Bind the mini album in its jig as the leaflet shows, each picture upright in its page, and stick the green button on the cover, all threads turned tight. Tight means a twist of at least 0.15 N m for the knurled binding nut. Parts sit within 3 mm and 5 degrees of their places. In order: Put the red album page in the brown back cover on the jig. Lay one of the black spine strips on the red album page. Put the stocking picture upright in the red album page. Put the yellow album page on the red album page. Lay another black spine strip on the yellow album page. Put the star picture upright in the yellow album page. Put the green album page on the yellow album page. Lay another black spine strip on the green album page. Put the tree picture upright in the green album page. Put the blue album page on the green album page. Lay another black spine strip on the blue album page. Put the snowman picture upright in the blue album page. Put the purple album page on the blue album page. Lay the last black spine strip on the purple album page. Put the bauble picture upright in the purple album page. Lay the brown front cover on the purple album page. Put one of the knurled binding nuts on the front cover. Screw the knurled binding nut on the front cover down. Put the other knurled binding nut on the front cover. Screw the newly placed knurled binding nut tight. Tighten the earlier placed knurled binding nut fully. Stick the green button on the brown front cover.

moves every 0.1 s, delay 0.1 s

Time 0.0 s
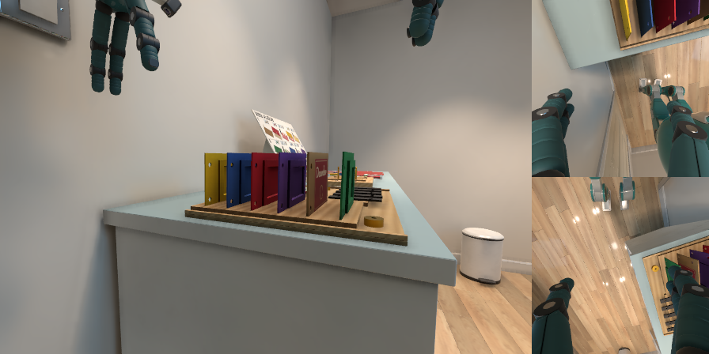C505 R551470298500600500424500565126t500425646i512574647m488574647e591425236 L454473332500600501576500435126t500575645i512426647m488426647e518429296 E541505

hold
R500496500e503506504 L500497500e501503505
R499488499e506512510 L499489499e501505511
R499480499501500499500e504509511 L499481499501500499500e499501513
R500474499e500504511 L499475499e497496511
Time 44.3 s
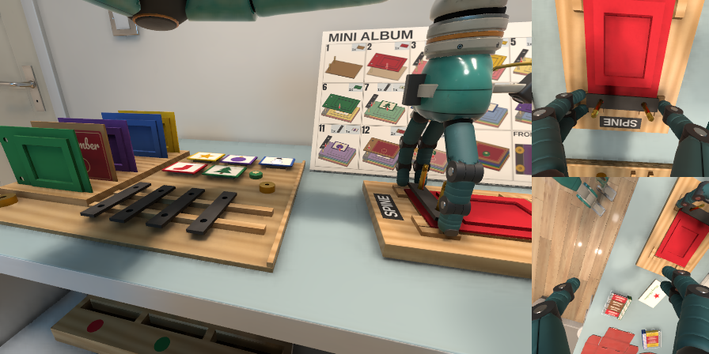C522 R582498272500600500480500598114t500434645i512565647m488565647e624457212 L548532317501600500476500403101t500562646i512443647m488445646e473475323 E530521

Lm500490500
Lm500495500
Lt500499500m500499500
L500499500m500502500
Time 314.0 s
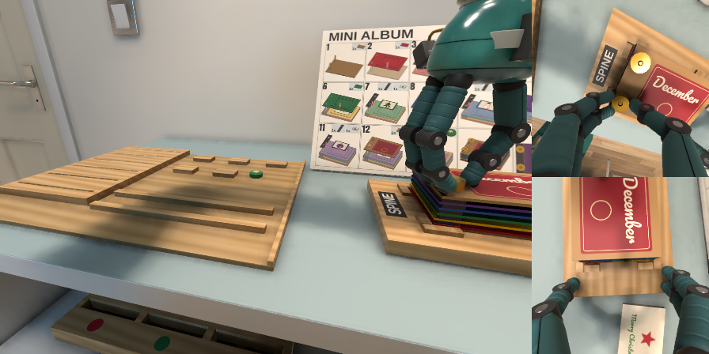C522 R589532307464593512526497597114t500434646i512565647m488565646e620473225 L548523310500600500596500526022t500522646i512482646m488484647e475466323 E530521

L500501500499446500500i500497500m500494500
L500501501499446500500i500498500e500498500
L500500501499445500500
L500500500499445500500i500499500
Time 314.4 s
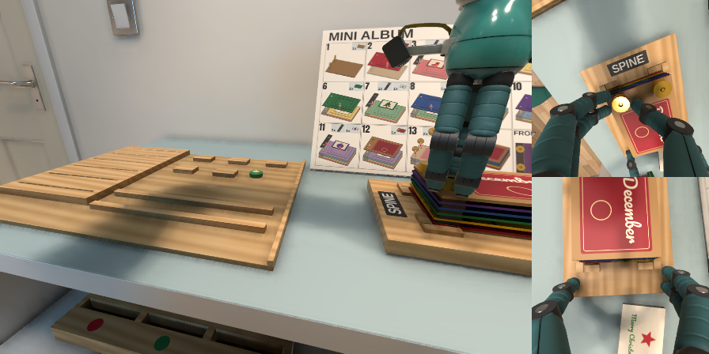C522 R589532307464593512526497597114t500434646i512565647m488565646e620472225 L548523310500600500547500588028t500523646i512479646m488479647e475466324 E530521

L500500500499446500500
L500500500499446500500e500497500
L500500500499445500500
L500500500499445500500
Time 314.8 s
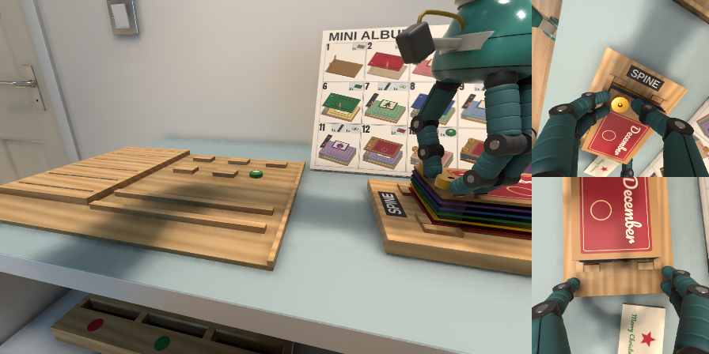C522 R589532307464593512526497596114t500434646i512565647m488565646e620473225 L548523310500600500477500597029t500523646i512478646m488478647e475466324 E530521

L500501500499445500500
L500501500499446500500e500498500
L500500500499446500500
L501499500499445500500
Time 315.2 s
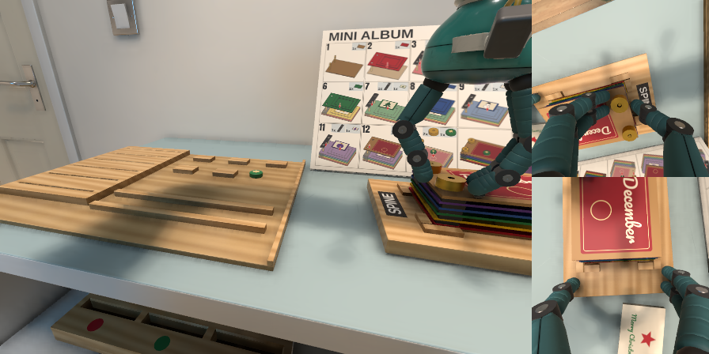C522 R589532307464593512526497596114t500434646i512565647m488565646e620473225 L547523310500600500413500549029t500523646i512478646m488478647e475466324 E530521

L500501500499445500500
L500501500499446500500e500498500
L500500500499446500500
L501499500499445500500
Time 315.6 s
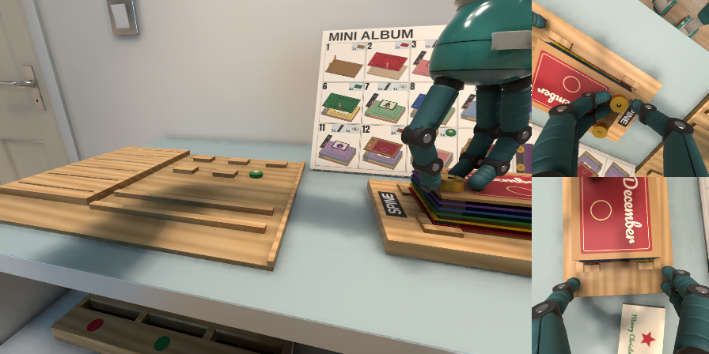C522 R589532307464593512526497597114t500434646i512565647m488565646e620473225 L547523310500600500408500460029t500523646i512478646m488478647e475465324 E530521

L501501500499445500500
L501501500499445500500e500498500
L500500500499445500500
L500499500499446500500
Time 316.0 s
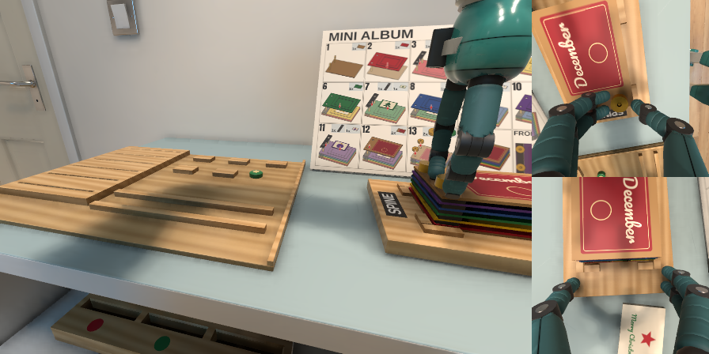C522 R589532307464593512526497597114t500434646i512565647m488565646e620473225 L548523310500600500468500405029t500523646i512478646m488478647e475465324 E530521

L501501500499446500500
L501501500499445500500e501498499
L501500500499445500500
L501499501500445500500
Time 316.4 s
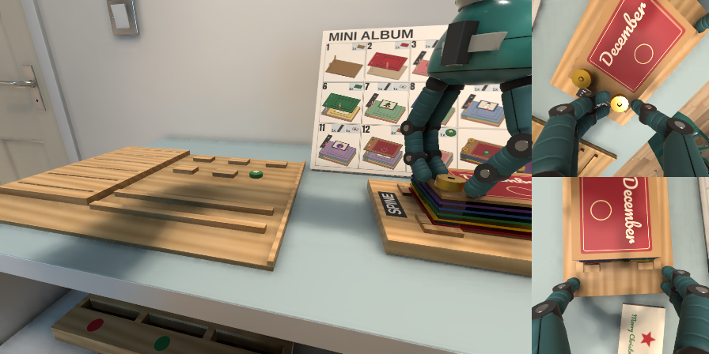C522 R589532307464593512526497597114t500434646i512565647m488565646e620472225 L548523310500600500548500412029t500523646i512478646m488478647e475464323 E530521

L500501500499449500500
L500501500499469500500
L500501500500489500500
L501500500
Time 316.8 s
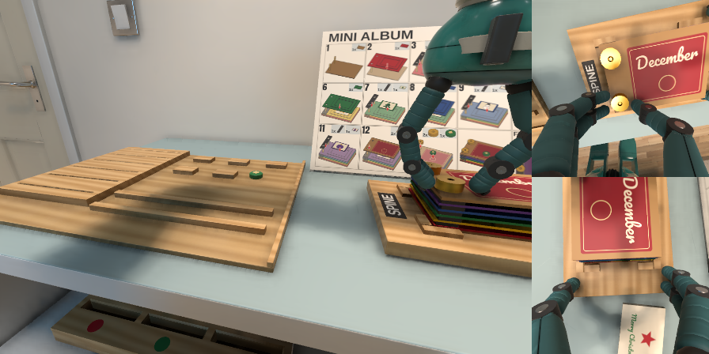C522 R589532307464593512526497596114t500434646i512565647m488565646e619473225 L548524310500600500589500454029t500523646i512478646m488478647e475466323 E530521

hold
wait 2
Lt500495500i500504500m500505500
hold
Lt500495500i500504500m500505500
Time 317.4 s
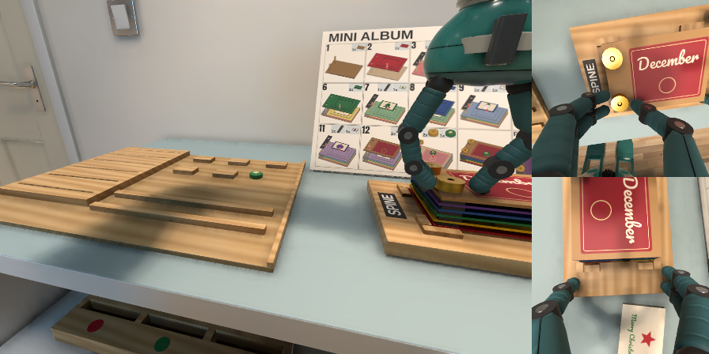C522 R589532307464593512526497596114t500434646i512565647m488565646e619473225 L548523310500600500589500454024t500521646i512480646m488480647e475465323 E530521

Lt500495500i500504500m500505500
Lt500500499i500504500m500505500
Lt500501500i500504500m500505500
Lt500496499i500501500m500502499
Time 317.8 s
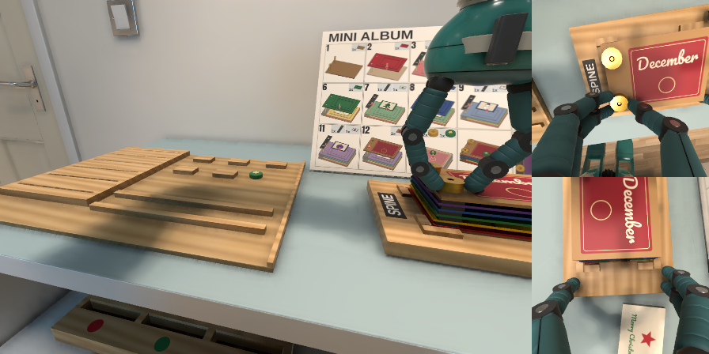C522 R589532307464593512526497596114t500434646i512565647m488565646e619473225 L548523310500600500589500454019t500519646i512483647m488484647e475465323 E530521

Lt500491498i500502499m500503499
L500500500500512500500
L500500500500535500500i500504499m500504499e500497500
Rt500502500 L500500501501550500500i500505498m500504498
L500500501501554500500
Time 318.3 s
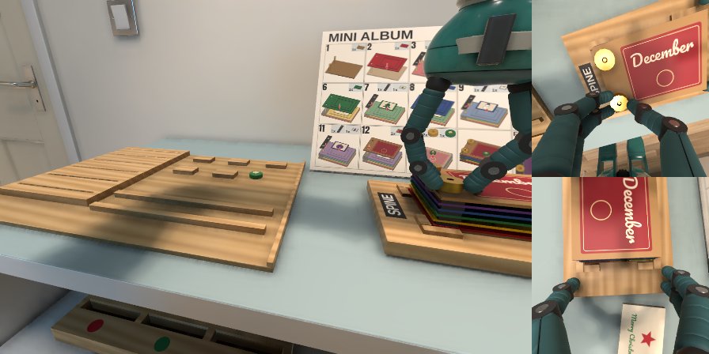C522 R589532307464593512526497596114t500434646i512565647m488565646e619473225 L548523309500600500568500427016t500517646i512483647m488485647e475465323 E530521

L500500500501555500500
L500500500501556500500
L500500500501556500500e500499500
Rm500500501 L500500500501555500500
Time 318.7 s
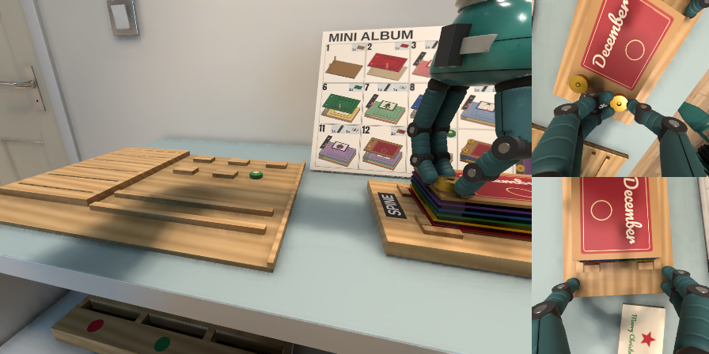C522 R589532307464593512526497596114t500434645i512565647m488565646e620473225 L547523310500600500492500400016t500517646i512483647m488485646e475466323 E530521

Rt500502501 L501500500501555500500
L501500500501556500500
Rm500499500 L500500500501556500500e500498500
L500500500501555500500
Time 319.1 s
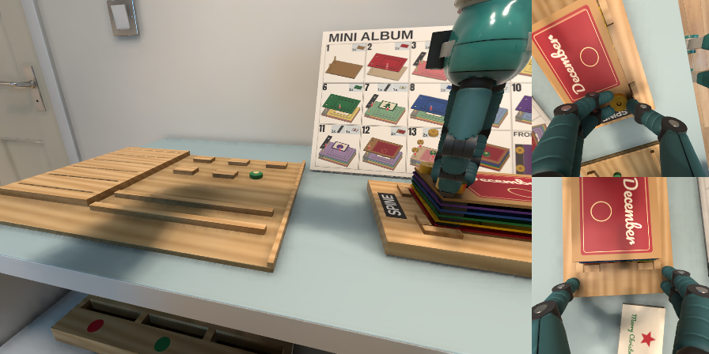C522 R589532307465593513526497596114t500434645i512565647m488565647e620473225 L548523310500600500427500431016t500517646i512482647m488485646e475466323 E530521

L500500500501555500500
L501500500501555500500
L501500500501556501500
L500500500501556501500e501498500
